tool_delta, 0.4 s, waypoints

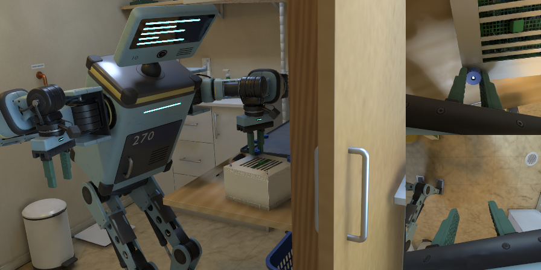R -398 370 1054, 0 100 0, -34 0 -94, 50. L 143 421 1348, 0 100 0, -89 0 -45, 22. Base. Camera 542, -2 26 97, 100 7 0

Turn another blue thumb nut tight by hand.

R500500500 L501500500499500574478 B500500500
